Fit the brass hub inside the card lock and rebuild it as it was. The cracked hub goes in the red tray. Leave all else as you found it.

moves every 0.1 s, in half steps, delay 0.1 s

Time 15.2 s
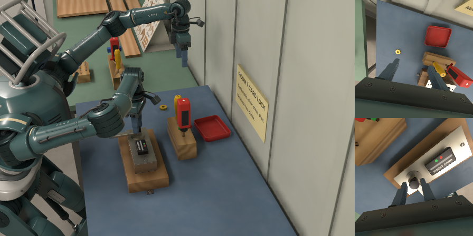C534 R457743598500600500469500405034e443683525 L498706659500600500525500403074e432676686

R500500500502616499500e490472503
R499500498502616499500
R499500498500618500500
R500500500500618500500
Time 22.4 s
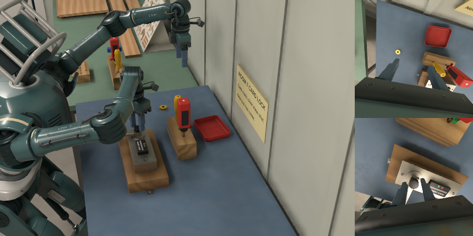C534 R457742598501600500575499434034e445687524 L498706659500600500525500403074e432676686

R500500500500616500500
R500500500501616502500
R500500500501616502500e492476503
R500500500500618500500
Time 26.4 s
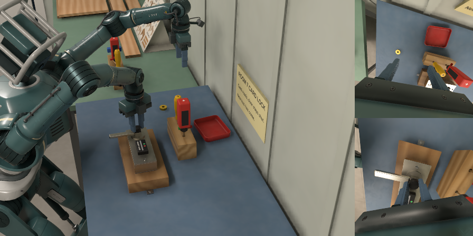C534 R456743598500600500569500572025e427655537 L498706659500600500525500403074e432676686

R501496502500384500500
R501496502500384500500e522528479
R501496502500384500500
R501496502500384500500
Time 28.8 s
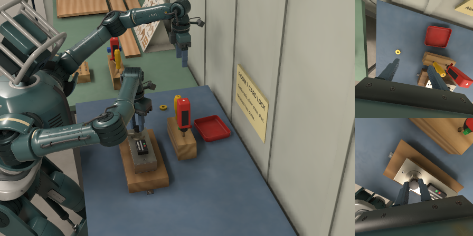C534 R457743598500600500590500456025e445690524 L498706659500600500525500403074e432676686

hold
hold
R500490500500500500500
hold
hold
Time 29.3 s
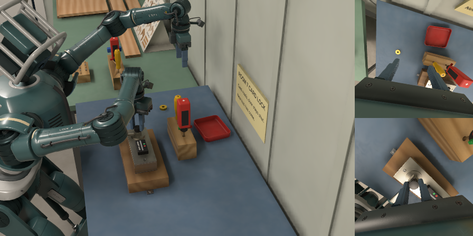C534 R457743598500600500594500465025e445689524 L498706659500600500525500403074e432676686

R500490500500500500510
hold
hold
hold
R500504500499506498500
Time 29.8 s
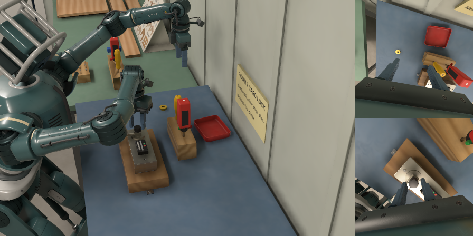C534 R457741598500600500594500465035e445689524 L498706659500600500525500403074e432675686

R500502500500528500500
R498502501500554500500
R500500500500580500500
R498500501500600500500
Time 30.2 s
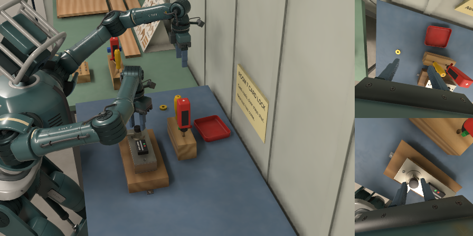C534 R457741598501600500585500447035e445688524 L498706659500600500525500403074e432676686

R500502500500612500500
R500502500500616500500e493476500
R500500500500616500500
R499500498500616500500
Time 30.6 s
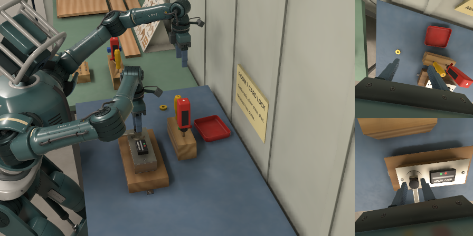C534 R457742598501600500522500402035e444684524 L498706659500600500525500403074e432676686

R500500500500618500500
R500500500502618499500
R498500501502616499500e490474503
R499500498500616500500
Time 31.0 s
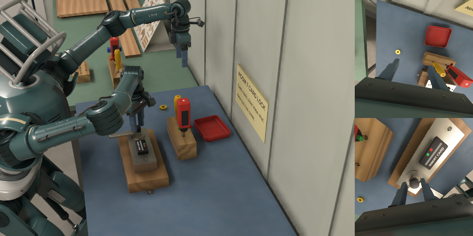C534 R457742598501600499449500414035e443680525 L498706659500600500525500403074e432676686

R500500500501618502500
R500500500500618500500
R500500500500618500500e486468508
R500500500500616500500
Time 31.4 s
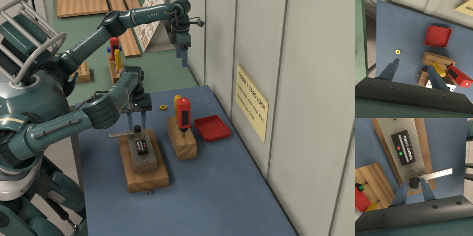C534 R457742598500600500400500494035e440675526 L498706659500600500525500403074e432676686

R500500500500616500500
R500500500500618500500
R500500500500616500500
R500500500500616500500e477464516
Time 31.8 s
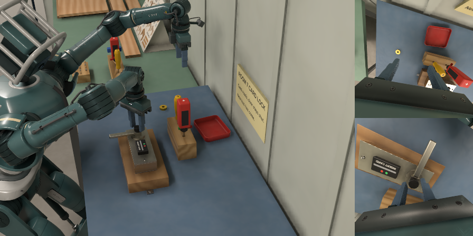C534 R457742598500600500431500572035e437669528 L498706659500600500525500403074e432676686

R500500500500618500500
R500500500500618500500
R500502500500616500500
R500500500500616500500
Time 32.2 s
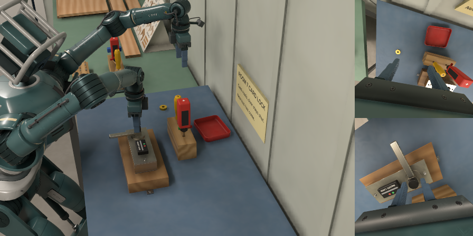C534 R457742598500600500510500600035e432661531 L498706659500600500525500403074e432676686

R498500501500618500500
R500500500500616500500
R500500500500616500500
R500500500500616500500
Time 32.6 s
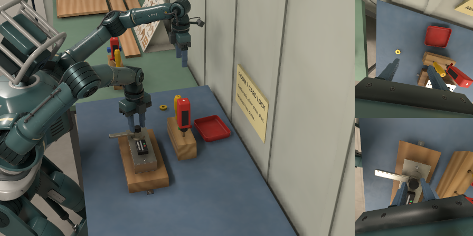C534 R457742598501600501575499566035e427655536 L498706659500600500525500403074e432676686

R500500500500614500500
R500500500500606500500
R500500500500586500500
R500500500500562500465e475488530
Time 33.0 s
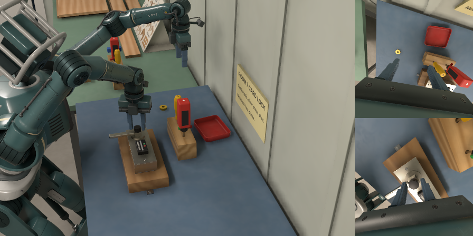C534 R457742598501600500598499478035e420650544 L498706659500600500525500403074e432676686

R502500499500534500500
hold
R500500500
R500500500500494500500
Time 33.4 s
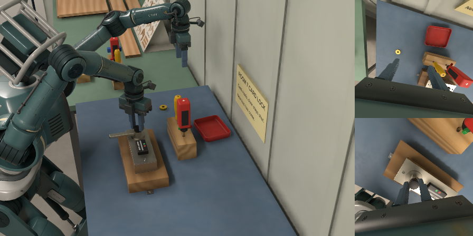C534 R457742598501600500587499451025e416648547 L498706659500600500525500403074e432676686

R500500500500472500500
R500500500501446502500
R500500500500418500500
R500500500500398500500
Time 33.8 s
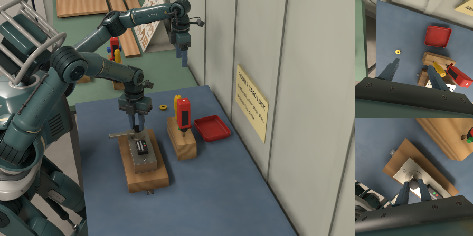C534 R457742598501600500595499469024e418649545 L498706659500600500525500403074e432676686

R500498500498388501500
R500498500500386500500
R500498500500384500500
R500498500500384500500
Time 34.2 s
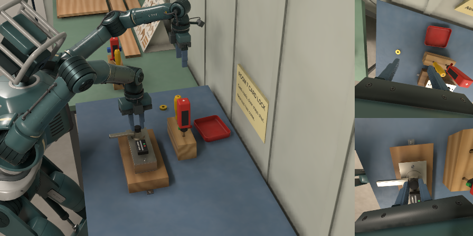C534 R457742598501600500593499537024e425654538 L498706659500600500525500403074e432676686

R500498500500384500500e527528476
R501498502500384500500
R501498502500382500500
R501496502500382500500
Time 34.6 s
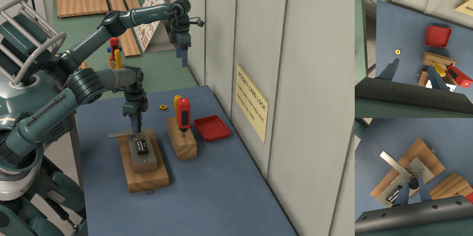C534 R456742598501600500533499594024e431660532 L498706659500600500525500403074e432676686

R501496502500384500500
R501496502500384500500e516526488
R501496502500382500500
R501496502500382500500
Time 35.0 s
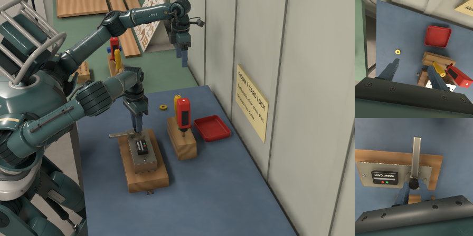C534 R456742598500600500440500580024e436667528 L498706659500600500525500403074e432676686

R501496502500384500500
R501494502500384500500
R501494502502382499500e511522495
R501494502502384499500
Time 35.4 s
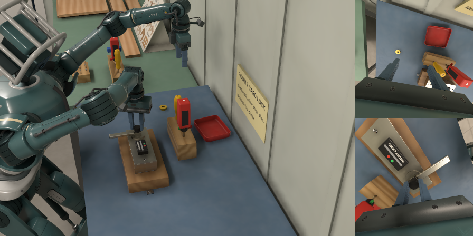C534 R457742598500600500400500507024e440674526 L498706659500600500525500403074e432676686

R500494503500384500500
R500494503500382500500
R500494503502382499500e508518497
R500494503500384500500
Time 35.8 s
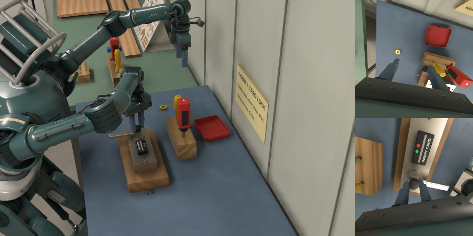C534 R457742598500600500430500428024e442680525 L498706659500600500525500403074e432676686

R500494503500384500500
R500492503500382500500
R498492501500382500500
R500492500500384500500e503512498
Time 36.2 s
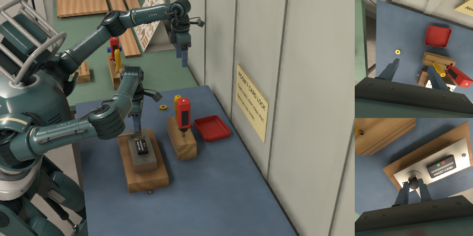C534 R457742598501600500498500400024e444684524 L498706659500600500525500403074e432676686

R500492500500388500500e502508499
R500492500500394500500e503510500
R500498500500412500500e503510500
R498502501498438501500
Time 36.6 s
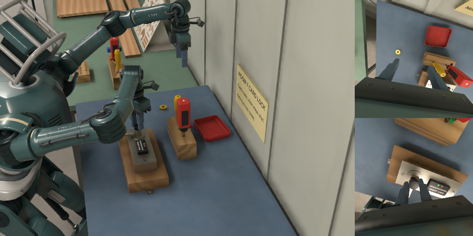C534 R457741598501600500579499439024e445687524 L498706659500600500525500403074e432676686

R498502501500466500500
R498500501500488500500
R499500498
hold
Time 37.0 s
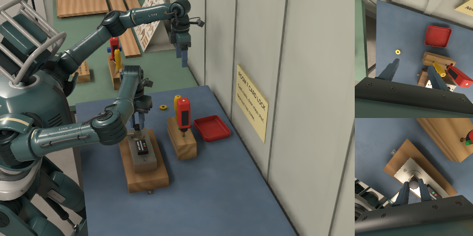C534 R457741598501600500594499465024e445689524 L498706659500600500525500403074e432676686

hold
hold
R500480500
R499460498
R490456483500506500500
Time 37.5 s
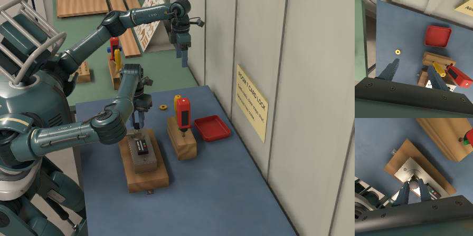C534 R457738598501600500594499465024e445688524 L498706659500600500525500403074e432676686

R482470464500514500500
R469504443500522500500
R461536429498528501500
R458554422498530501500
